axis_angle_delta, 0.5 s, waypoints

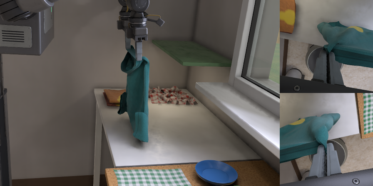R 481 -65 1111, 10 1 -100, 10 -100 0, 5. L 459 152 1111, 9 1 -100, 9 -100 0, 3. Base. Camera 316 -1285 1386, 14 94 -32, 99 -12 8

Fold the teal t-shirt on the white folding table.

right position: -0.1 0.0 0.1; rotation: -0.79 -0.58 -0.21 0.1; gripper: 0.3
left position: 0.0 0.0 0.0; rotation: 0.84 -0.52 0.17 0.1; gripper: 0.3
